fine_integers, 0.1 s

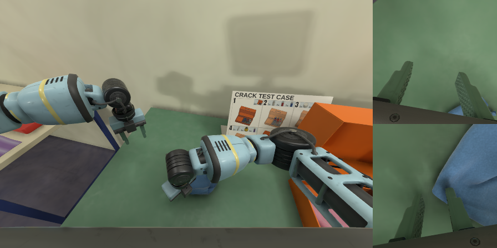R 312 24 26, 1 2 -100, 66 -76 -1, 30. L 479 212 149, -1 0 -100, 51 -86 -1, 60. Base. Head 0 44. Camera 148 0 550, 72 0 -70, 0 -100 0
31187,2428,2551,-29265,-10931,-262,3049,47944,21204,14893,-30262,-8252,65,5997,0,0,0,14,7687

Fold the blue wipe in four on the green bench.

30787,2826,2551,-29252,-10937,-254,3049,47963,21203,14880,-30263,-8252,64,5997,4,0,0,14,7702
